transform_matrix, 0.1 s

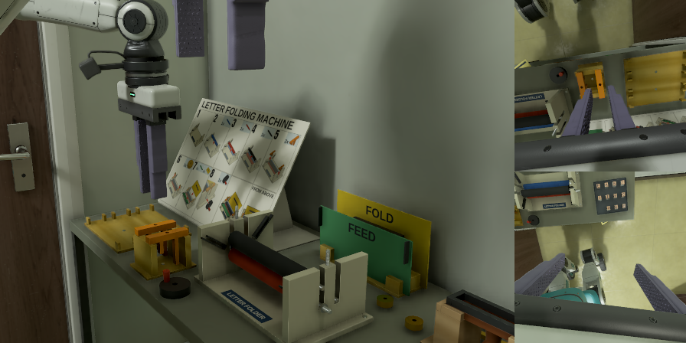R 299 -280 1117, 0 0 -100, -42 -91 0, 128. L 509 95 875, 1 0 -100, 21 98 0, 29. Base. Camera -12 -613 1140, 71 65 -27, 68 -74 0
right matrix: 0.907 -0.420 0.004 0.299 -0.420 -0.907 -0.001 -0.280 0.004 0.000 -1.000 1.117; gripper: 0.128
left matrix: -0.979 0.206 0.010 0.509 0.206 0.979 -0.001 0.095 -0.010 0.001 -1.000 0.875; gripper: 0.029
base: 0.000 0.000 0.000

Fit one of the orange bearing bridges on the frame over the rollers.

right matrix: 0.907 -0.420 0.004 0.299 -0.420 -0.907 -0.002 -0.280 0.004 0.000 -1.000 1.116
left matrix: -0.979 0.206 0.005 0.509 0.206 0.979 0.005 0.094 -0.004 0.006 -1.000 0.853
